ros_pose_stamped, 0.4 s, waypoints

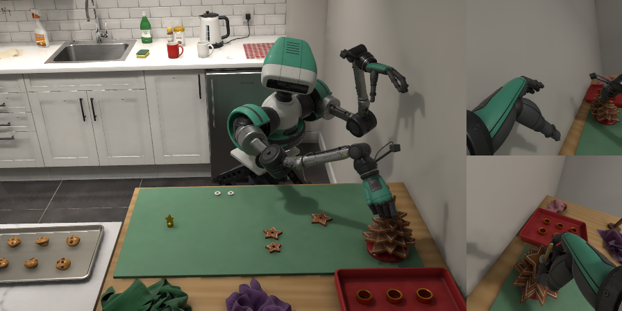R 781 -302 149, 30 29 -91, 70 -71 0, 11, tips 18 29 106, 17 67 108, 6 44 68, -10 42 60, -22 40 54. L 546 4 391, 51 -38 -77, -84 -6 -53, 96, tips 15 12 123, 21 -106 124, 4 -106 125, -12 -107 122, -28 -104 102. Base. Camera 1372 -1542 1093, -63 60 -49, 70 71 -3
right_pose: {position: {x: 0.7810, y: -0.3015, z: 0.1490}, orientation: {x: -0.904, y: -0.370, z: -0.201, w: 0.081}}
right_gripper: {position: 0.0114}
right_thumb: {thumb_x: 0.0180, thumb_y: 0.0290, thumb_z: 0.1059}
right_index: {index_x: 0.0175, index_y: 0.0666, index_z: 0.1084}
right_middle: {middle_x: 0.0064, middle_y: 0.0443, middle_z: 0.0676}
right_ring: {ring_x: -0.0096, ring_y: 0.0418, ring_z: 0.0598}
right_little: {little_x: -0.0218, little_y: 0.0401, little_z: 0.0545}
left_pose: {position: {x: 0.5462, y: 0.0039, z: 0.3909}, orientation: {x: -0.647, y: 0.682, z: -0.335, w: 0.057}}
left_gripper: {position: 0.0960}
left_thumb: {thumb_x: 0.0152, thumb_y: 0.0120, thumb_z: 0.1231}
left_index: {index_x: 0.0211, index_y: -0.1057, index_z: 0.1242}
left_middle: {middle_x: 0.0040, middle_y: -0.1063, middle_z: 0.1253}
left_ring: {ring_x: -0.0125, ring_y: -0.1069, ring_z: 0.1215}
left_little: {little_x: -0.0281, little_y: -0.1044, little_z: 0.1022}
base: {forward: 0.0000, left: 0.0000, turn_left: 0.000}

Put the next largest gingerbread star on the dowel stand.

right_pose: {position: {x: 0.7586, y: -0.3203, z: 0.1790}, orientation: {x: -0.904, y: -0.367, z: -0.201, w: 0.080}}
right_gripper: {position: 0.0215}
right_thumb: {thumb_x: 0.0169, thumb_y: 0.0216, thumb_z: 0.1069}
right_index: {index_x: 0.0165, index_y: 0.0728, index_z: 0.1080}
right_middle: {middle_x: 0.0064, middle_y: 0.0433, middle_z: 0.0723}
right_ring: {ring_x: -0.0096, ring_y: 0.0418, ring_z: 0.0624}
right_little: {little_x: -0.0207, little_y: 0.0389, little_z: 0.0586}
left_pose: {position: {x: 0.5460, y: 0.0037, z: 0.3910}, orientation: {x: -0.647, y: 0.682, z: -0.335, w: 0.057}}
left_thumb: {thumb_x: 0.0151, thumb_y: 0.0120, thumb_z: 0.1231}
